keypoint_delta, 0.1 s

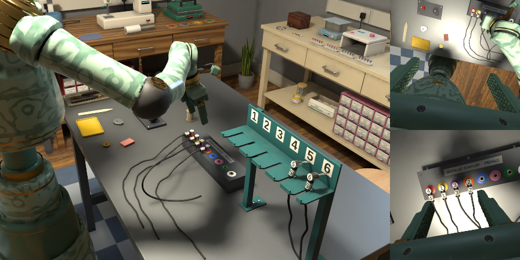R 20 586 1066, 22 97 13, 49 1 -87, 70. L -157 186 1138, 1 100 0, 49 0 -87, 110. Camera 760, 1 52 86, 100 -2 0

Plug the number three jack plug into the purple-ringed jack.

R495480498499500499499499499 L500500500500500501500500500
